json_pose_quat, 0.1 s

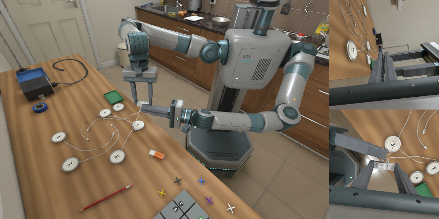R 406 -556 106, 0 0 -100, 1 -100 0, 54. L 440 -545 97, -17 -98 0, 0 0 100, 4. Camera 974 -422 574, -75 -5 -66, -8 100 1
{"right": {"position": [0.406, -0.556, 0.106], "rotation": [0.002, -1.000, -0.005, 0.001], "gripper": 0.054}, "left": {"position": [0.440, -0.545, 0.097], "rotation": [0.704, 0.705, -0.062, -0.062], "gripper": 0.004}}

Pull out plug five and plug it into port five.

{"right": {"position": [0.409, -0.556, 0.107], "gripper": 0.044}, "left": {"gripper": 0.000}}
